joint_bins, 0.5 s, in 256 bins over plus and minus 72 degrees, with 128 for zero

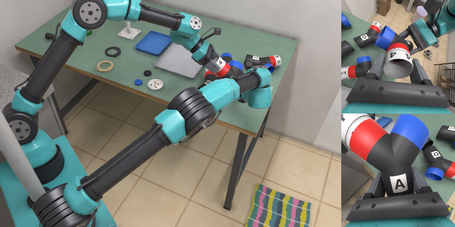R joints -5 60 54 47 59 86, 814 -40 162, 17 86 -47, 97 -22 -6, 61. L joints -13 44 76 31 30 120, 780 42 240, 46 -63 -63, -74 -66 11, 59. Camera 35 -765 1109, 37 57 -73, 83 -55 -1

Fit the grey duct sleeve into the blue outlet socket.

128 129 126 129 131 122 140 130 123 130 129 133 126 134
